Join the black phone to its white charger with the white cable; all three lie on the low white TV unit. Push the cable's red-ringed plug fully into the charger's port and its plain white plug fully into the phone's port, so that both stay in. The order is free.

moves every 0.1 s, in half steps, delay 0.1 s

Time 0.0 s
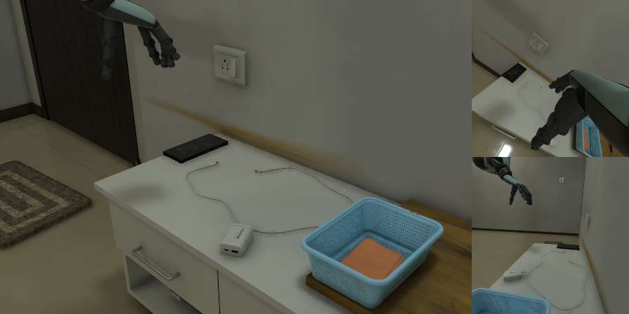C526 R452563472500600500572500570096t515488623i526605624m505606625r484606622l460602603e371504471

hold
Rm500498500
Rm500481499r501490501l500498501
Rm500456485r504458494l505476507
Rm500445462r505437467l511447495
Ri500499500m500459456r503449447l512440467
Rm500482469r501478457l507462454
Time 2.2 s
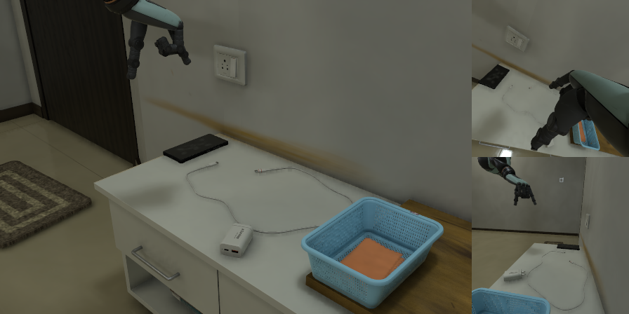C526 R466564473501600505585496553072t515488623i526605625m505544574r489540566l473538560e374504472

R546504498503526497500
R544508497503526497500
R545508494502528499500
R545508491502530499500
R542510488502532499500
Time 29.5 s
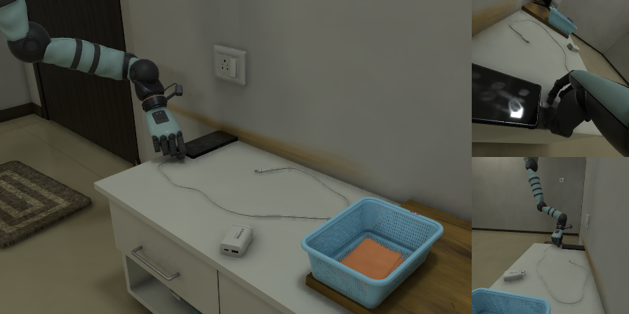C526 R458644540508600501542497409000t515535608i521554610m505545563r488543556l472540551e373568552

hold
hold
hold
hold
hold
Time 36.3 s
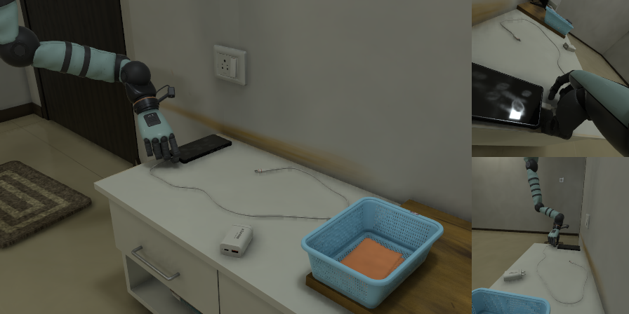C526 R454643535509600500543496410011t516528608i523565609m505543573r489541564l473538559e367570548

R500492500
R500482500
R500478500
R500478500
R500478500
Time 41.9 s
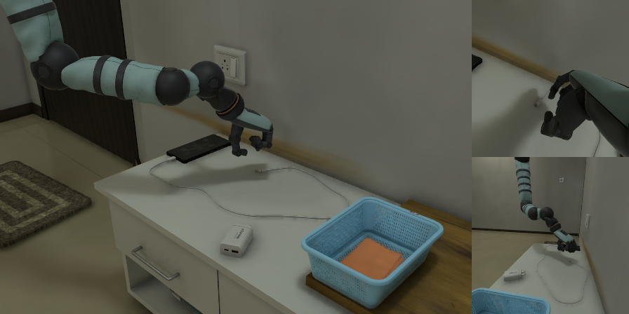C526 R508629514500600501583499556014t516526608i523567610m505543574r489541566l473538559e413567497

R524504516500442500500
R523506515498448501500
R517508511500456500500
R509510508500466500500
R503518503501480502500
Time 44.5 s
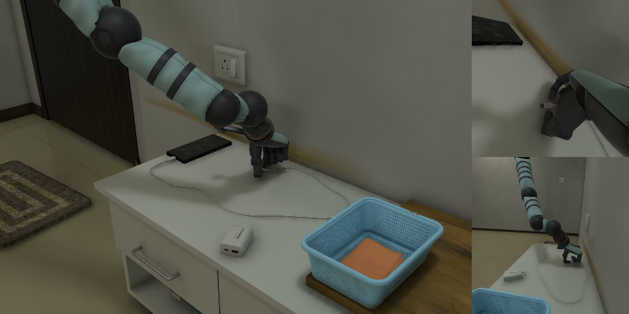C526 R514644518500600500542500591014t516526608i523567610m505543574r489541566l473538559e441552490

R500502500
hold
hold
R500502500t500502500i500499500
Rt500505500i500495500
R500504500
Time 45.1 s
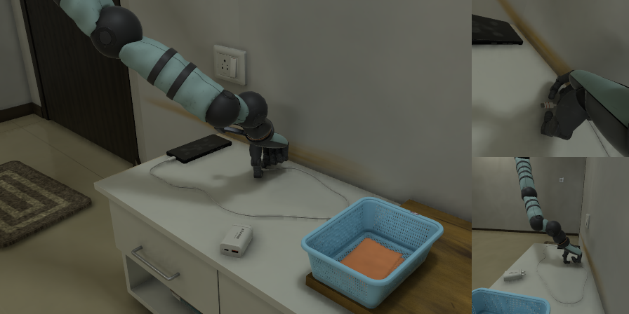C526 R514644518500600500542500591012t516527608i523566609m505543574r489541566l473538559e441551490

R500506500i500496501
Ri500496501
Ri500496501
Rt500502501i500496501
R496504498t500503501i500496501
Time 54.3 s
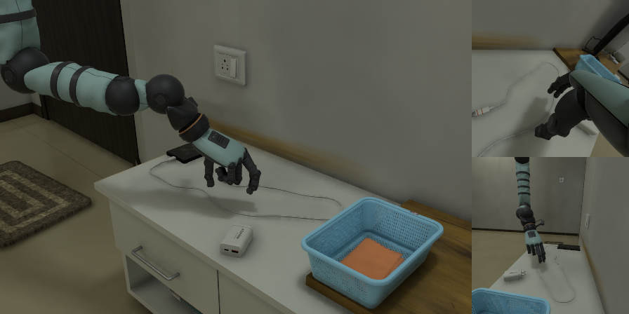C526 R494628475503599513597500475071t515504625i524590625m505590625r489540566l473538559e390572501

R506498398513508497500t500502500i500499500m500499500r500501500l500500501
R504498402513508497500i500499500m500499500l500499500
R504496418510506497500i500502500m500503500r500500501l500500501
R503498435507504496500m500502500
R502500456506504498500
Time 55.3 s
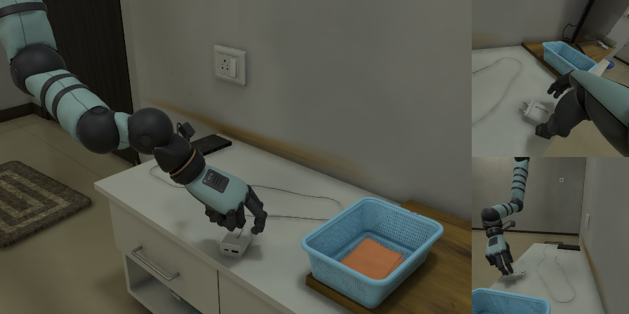C526 R496628441509596527594500467067t516506625i524588625m505588625r489541566l473538560e405566480

hold
hold
R500518500
R498534501
R500536503
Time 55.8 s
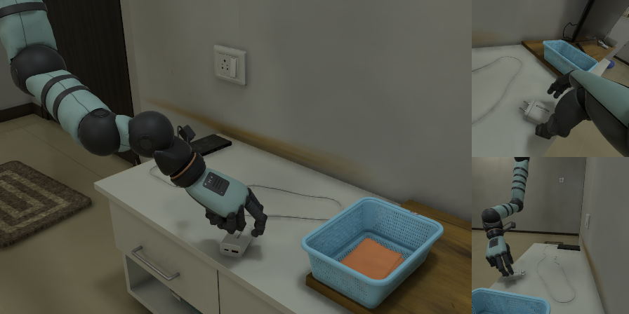C526 R496630441509596527594500467067t516506625i524588625m505588625r489541566l473538560e405567480

R500532500
R500524500
R498518501
R498510501
R500504500
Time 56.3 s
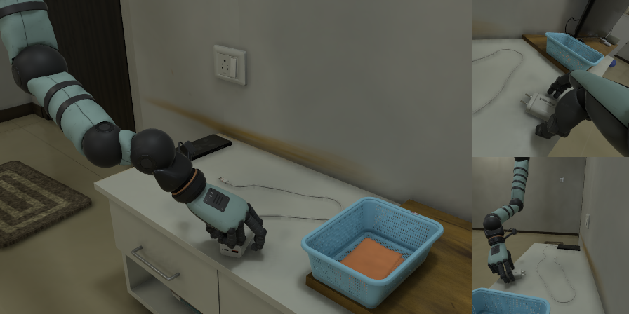C526 R496637442509596527594500467067t516506625i524588625m505588625r489541566l473538560e405566480

hold
Ri500499500m500498500
Rt499503500i500495500m500495500
hold
Ri500495500m500495500
Rt500503500i500495500m500495500
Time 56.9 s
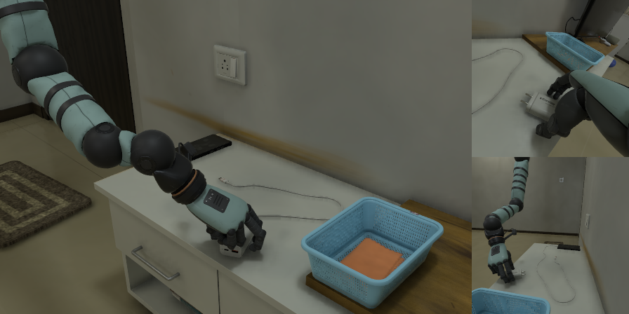C526 R496637441509596527594500467062t515508625i524584625m505584625r489541566l473538560e405566480

Ri500495500m500495500
Rt500503500i500495500m500495500
Rt500503500i500495500m500495500
Rt500503500i500495500m500495500
Rt500504500i500495500m500495500
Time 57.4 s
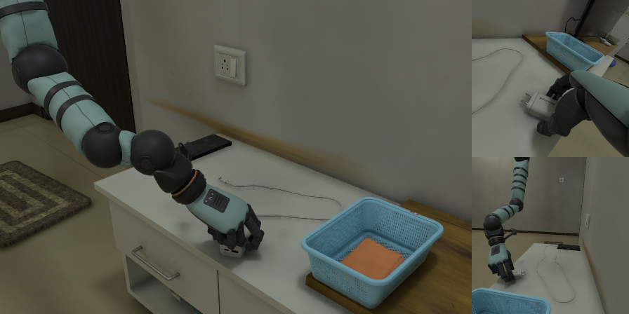C526 R496637441509596527594500467051t515511625i523577625m505577625r489541566l473538560e405566480

Rt500504500i500495500m500495500
Rt500505500i499495500m500495500
Rt500505500i499495500m500495500
Rt500502500i500499500m500499500
Rt501509499i500497499m500497499r500500499l500500499
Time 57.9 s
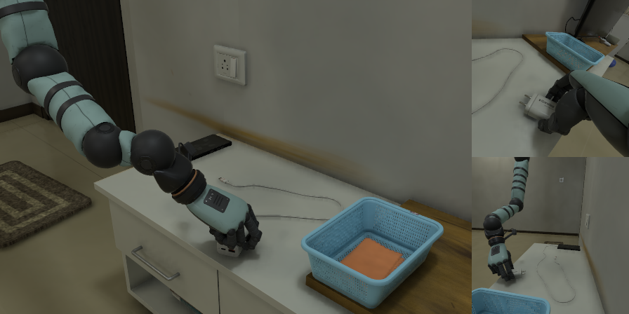C526 R496637441509596527594500467040t515515625i523571626m505571626r489541566l473538560e405566480

Rt501516497i500494498m500495498r500500497l500500497
Rt501519496i499491498m500492497
Rr500500497l500500497
Rt501519497i499489498m500490497r500500497l500500498
Rl500500498
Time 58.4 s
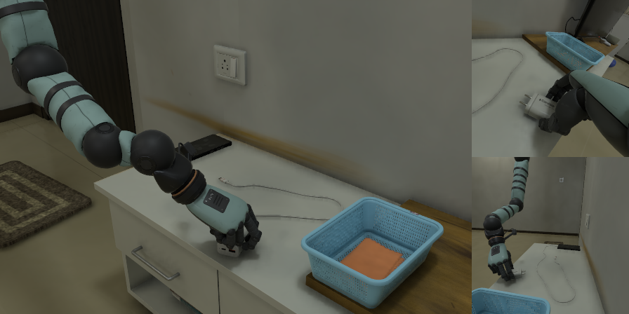C526 R496638441509596527594500467038t515518624i523571625m505570625r489541563l473538557e405566480

Rr500500497l500500498
R500496500
R500484500t502519496r500501497l500501498
R501470504502502499500
R506460523502506499500
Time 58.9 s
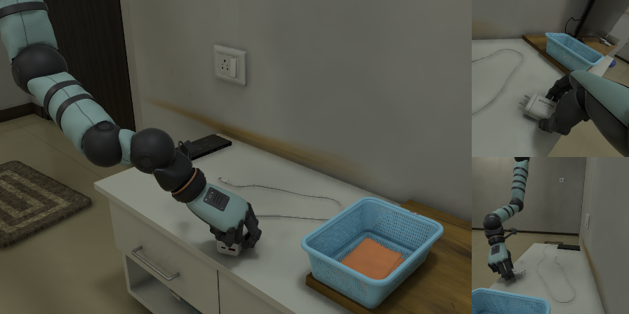C526 R496635442510596527594500466038t514517625i523570626m505570625r488541558l473538553e405567481

R511460548501508502500t503519496r500501498l500501498
R517476577501510502500
R522492591500512500500
R523498596500514500500
R523500596500514500500
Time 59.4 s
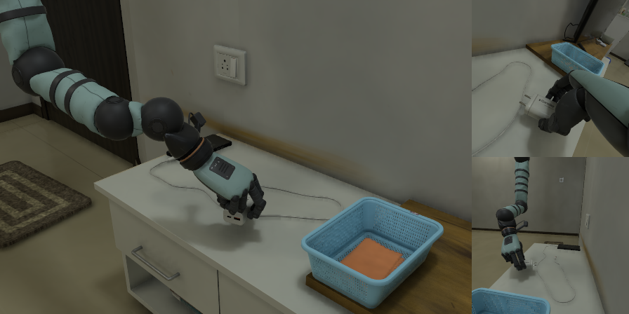C526 R501628459512596527591501457038t515517624i523570626m505570625r488542556l472539551e398570494

R523500593499514498500
R522500594499514498500
R521500597500514500500
R523500596500514500500
R524500594499514498500
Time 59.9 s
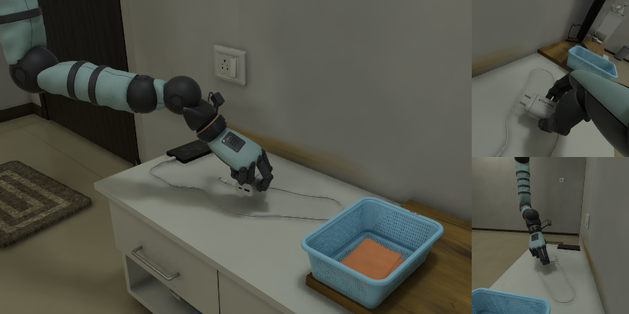C526 R507629486515596525584501446038t515517624i523570626m505570625r488542556l472539551e394572503

R524500594499514498500
R523500596500514500500
R524500594500514500500
R523500593500514500500
R519504585500512500500
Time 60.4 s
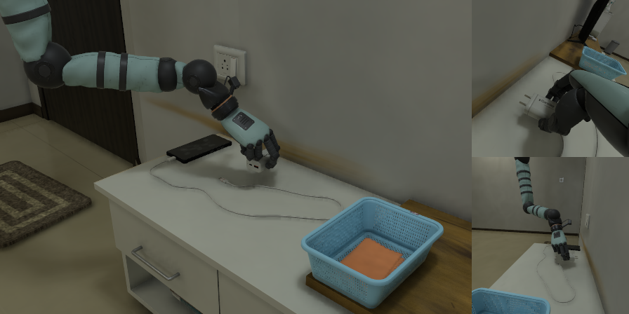C526 R513629510519596522577500436038t515517624i523570626m505570625r488542556l472539551e401571508

R509520558500510500500
R500534528500506503500
R501534510
R508526509500500500500
R509518508
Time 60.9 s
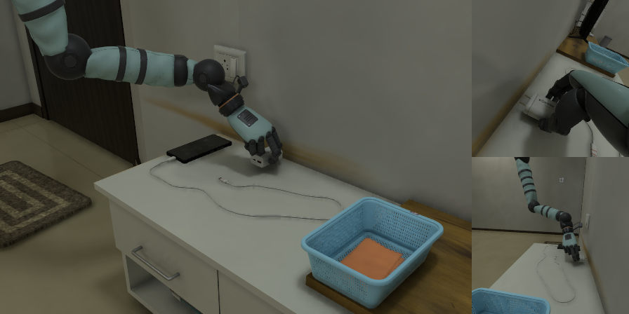C526 R516635524520596520571500430038t515517624i523570626m505570625r488542556l472539551e409568514

R503512503
hold
hold
hold
hold
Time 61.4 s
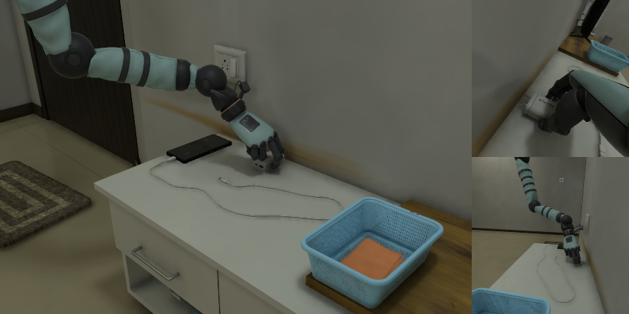C526 R517638525520596521572500430038t515517624i523570626m505570625r488542556l472539551e410568515

Rt500510499i500495499m500495499
Rt500499500i500499500m500499500
Ri500501500m500501500
hold
Rt500501500i500501500m500501500
Rt500499500i500502500m500502500
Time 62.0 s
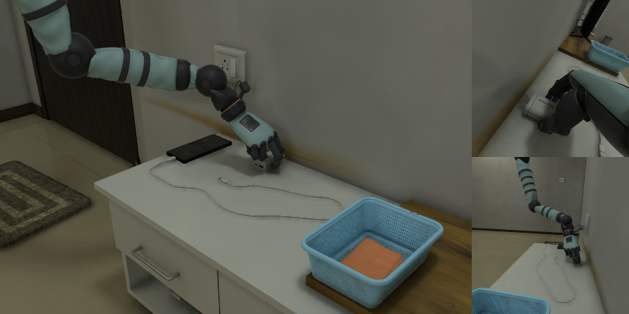C526 R517638525520596521572500430041t515515625i523571626m505571625r488542556l472539551e410568515

Rt500496500i501506500m500506500r500500501
Rt500493500i501509500m500509500r500498505l500499504
Rt500496500r500499505l501498505
Rt500500499r500499505l501498505
Rt500503500r500499505l500499504
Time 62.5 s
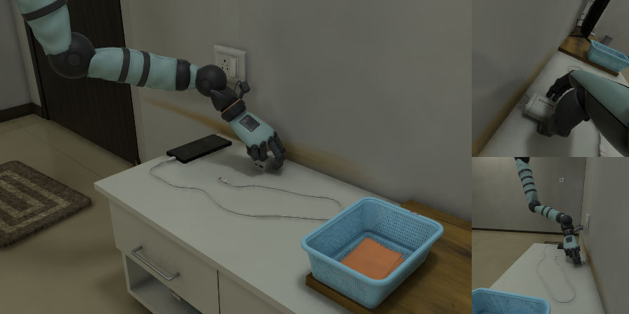C526 R517638525520596521572500430055t515509625i523580626m505579626r488541560l473538554e410568515

Rt500503500r500499505l500500503
hold
hold
R500488500l500500501
R500474500
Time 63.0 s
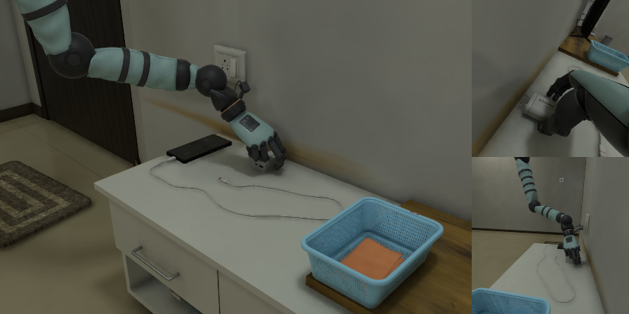C526 R517637524520596521572500430053t515513624i524581626m505580626r489540566l473537559e410568515

R500470500
R500472500
R500472500500502500500
R500472500
R501482502
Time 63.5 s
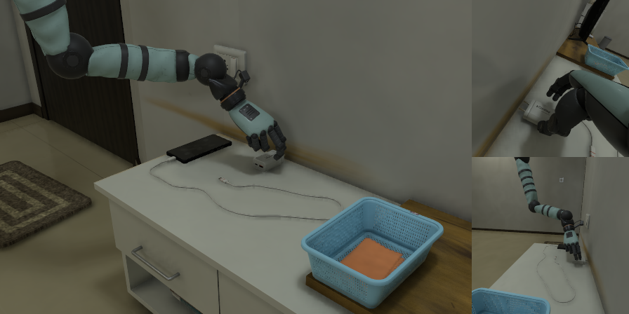C526 R517630524520596520571500430053t515513624i524581626m505580626r489540566l473537560e409568515

hold
hold
hold
Ri500501500m500499499
Rt500494501i501507501m500489495
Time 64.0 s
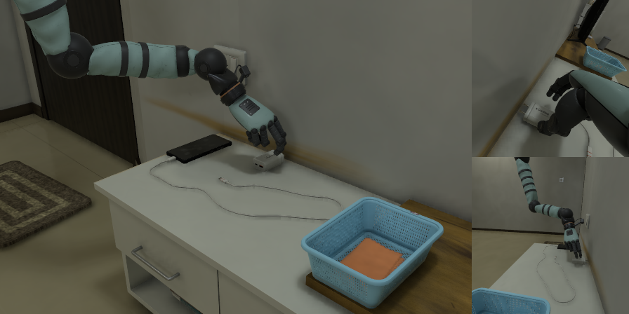C526 R517628525520596520571500430053t515513624i524581626m505580626r489540566l473537560e409568515

Rt500485501i502515501m500474481
Rt500479499i502519499m500467463
Rt500482498i501516498m500477458
Rm500490470
Rt500495499
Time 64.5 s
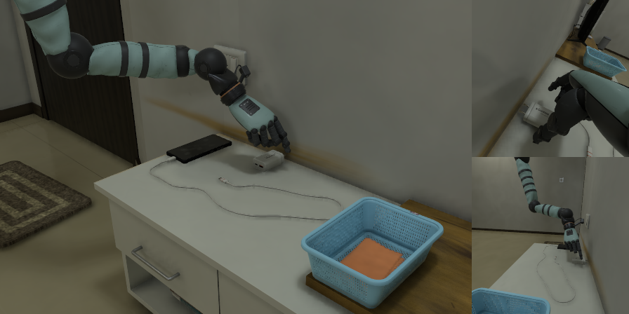C526 R517628525520596520571500430066t515492624i525601625m505546589r489540566l473537560e409568515

Rm500499495
hold
R496500495500492500500t500504501i499497501
R487500487498480501500t500507502i499494501
R475502479494466502500t500510502i499491501
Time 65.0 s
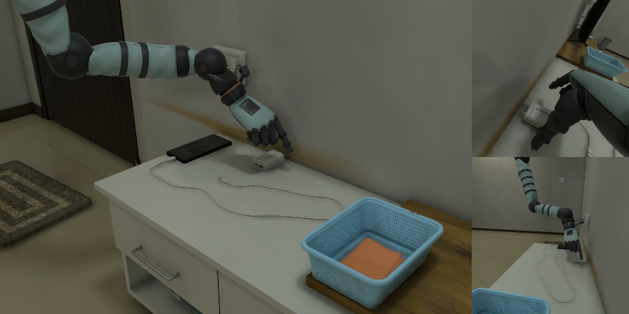C526 R517628525520596521573500431071t515488623i526604625m505543574r489540566l473537560e408568514

R468502474494454502500t500511501i499490500
R466500471494448502500t500510500i499490498
R464500470493446501500i499490493
R463500471494446500500i499490488
R463500471494444500500t500501496i499491486
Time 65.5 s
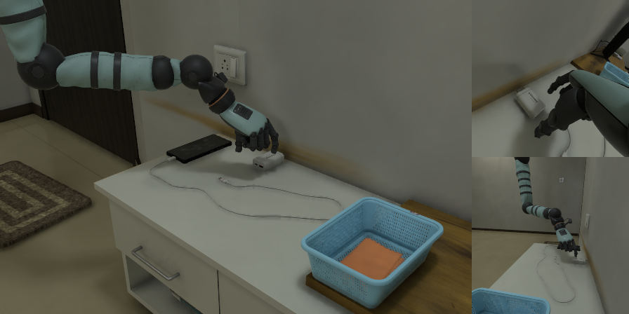C526 R508628517509598520595498468046t515504626i524587624m505543574r489540566l473537560e395571506

R463502471494444500500t500504492i499491491
R463500471493444498500t500508488i499491496
R463502471495446497500t500509486i499490499
R464506473496446498500t500510490i499494499
R468508474496450498500t500510495i499495499
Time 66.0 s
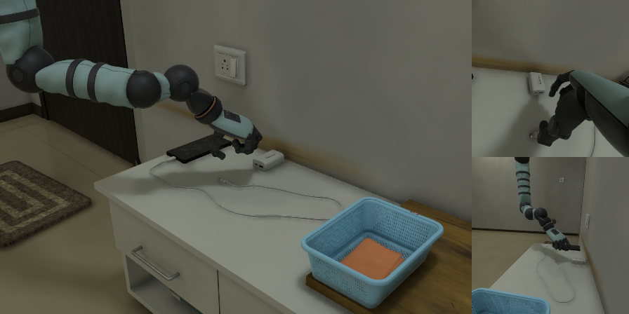C526 R497628510501599515598496520029t515513613i523571610m505543574r489540566l473537560e392572502

R478512480497460497500t500511499i499496500
R485518489499470498500t500505500
R493526495t500502500
R499526498t500501500
R498516501t500502500
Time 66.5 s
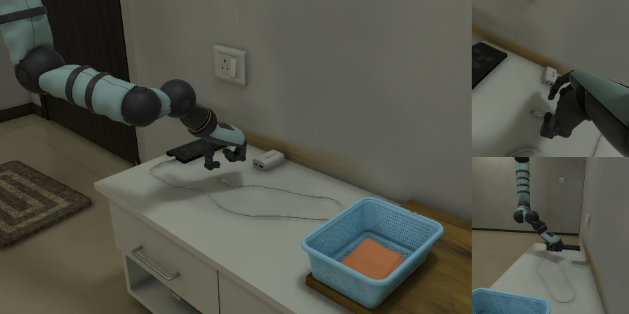C526 R491633505499599512586495550015t515524608i522565610m505543574r489540566l473537560e399571497

R500504500t500504500
Rt500502499i500497499l500500499
Rt500500499i500500499l500501500
Rt500501500i500501500l500501500
Rl500500501
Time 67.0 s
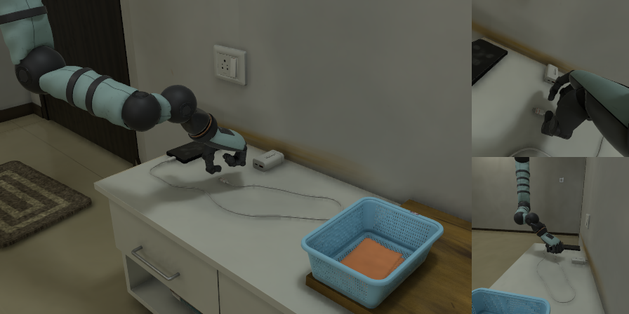C526 R491634505498599513586495550011t515527608i522564609m505543574r489540566l473538559e399571497

hold
hold
R500518500500498500500
R500534500
R498534501
R498528501
